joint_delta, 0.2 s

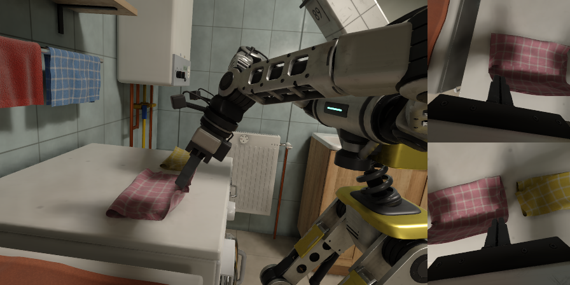R joints 117 14 -113 103 -96 70 95, 477 -22 931, 46 -5 -89, -10 -99 0, 2. L joints 116 49 -116 112 -98 62 55, 501 184 929, 45 -9 -89, -19 -98 0, 2. Torso joints 326. Base. Camera 488 687 1120, -8 -97 -22, -99 7 8

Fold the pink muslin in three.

R482502519416570516396503 L492450518403592538423498 B500500500
